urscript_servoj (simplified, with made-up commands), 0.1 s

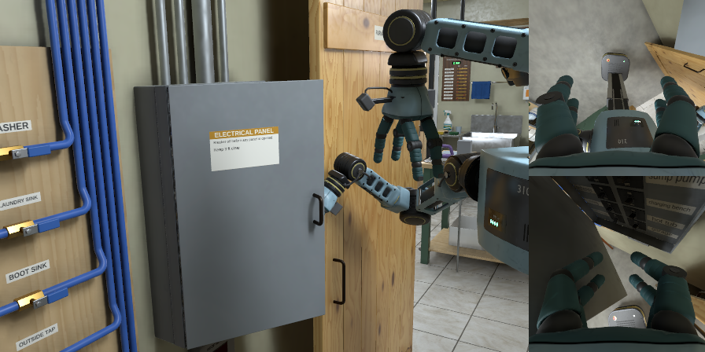R joints -3 55 20 130 -123 80 -47, 490 -353 1226, 69 11 -71, -20 -92 -34, 36, tips 19 -26 131, 19 26 131, -19 26 131, -19 -26 131. L joints 153 20 -120 77 -30 101 -37, 407 87 1478, -3 -6 -100, 9 -99 6, 112, tips 19 66 131, 19 -66 131, -19 -66 131, -19 66 131. Torso joints 888. Camera 800 864 1636, -18 -96 -20, -98 19 -3
right: servoj([-0.0446, 0.9536, 0.3494, 2.2673, -2.1489, 1.4040, -0.8145])
right: rq_move(174)
right: set_thumb([0.019, -0.026, 0.131])
right: set_index([0.019, 0.026, 0.131])
right: set_middle([-0.019, 0.026, 0.131])
right: set_ring([-0.019, -0.026, 0.131])
left: servoj([2.6775, 0.3458, -2.1023, 1.3433, -0.5196, 1.7708, -0.6483])
left: rq_move(0)
left: set_thumb([0.019, 0.066, 0.131])
left: set_index([0.019, -0.066, 0.131])
left: set_middle([-0.019, -0.066, 0.131])
left: set_ring([-0.019, 0.066, 0.131])
set_torso([0.888])

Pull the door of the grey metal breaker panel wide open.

right: servoj([-0.0525, 0.8716, 0.2478, 2.3155, -2.2140, 1.2934, -0.7645])
right: rq_move(173)
left: servoj([2.6781, 0.3479, -2.1027, 1.3449, -0.5200, 1.7706, -0.6484])
